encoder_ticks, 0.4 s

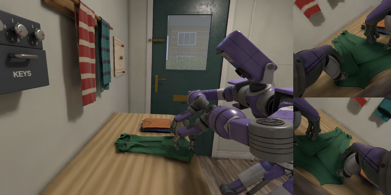R joints 105 46 -82 136 37 -87 83, 464 -76 49, 8 6 -99, 99 8 9, 36, tips 15 22 124, 21 72 126, 4 72 126, -13 73 122. L joints 120 47 -98 135 39 -78 91, 467 75 49, 8 -8 -99, -99 10 -9, 36, tips 15 -21 124, 21 -72 126, 4 -72 125, -13 -73 122. Torso joints 336. Base. Camera 615 787 449, 5 -98 -21, -100 -6 2
3240,2574,1118,3595,2464,1056,2996,36,15,22,124,21,72,126,4,72,126,-13,73,122,3414,2583,931,3590,2493,1161,3088,36,15,-21,124,21,-72,126,4,-72,125,-13,-73,122,336,0,0,2048

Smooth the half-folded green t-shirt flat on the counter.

3199,2576,1088,3601,2403,1067,3014,36,15,21,124,21,72,126,4,72,126,-13,73,122,3370,2582,904,3597,2427,1163,3112,36,15,-22,124,21,-72,126,4,-72,125,-13,-72,122,337,0,0,2048
